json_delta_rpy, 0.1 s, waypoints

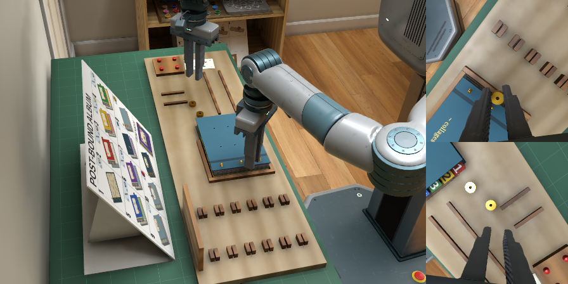R 603 -247 105, 0 0 -100, 64 -77 0, 20. L 570 124 91, 0 0 -100, 74 67 0, 19. Base. Camera 959 926 924, -25 -71 -66, -95 31 3

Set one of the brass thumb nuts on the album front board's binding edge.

{"right": {"position": {"x": 0.3, "y": -0.1, "z": -0.2}, "rotation": {"roll": 0.6, "pitch": 0.2, "yaw": 0.0}}, "left": {"position": {"x": 15.0, "y": -10.5, "z": 8.0}, "rotation": {"roll": 0.1, "pitch": 0.1, "yaw": 34.5}, "grip": 0.00}}
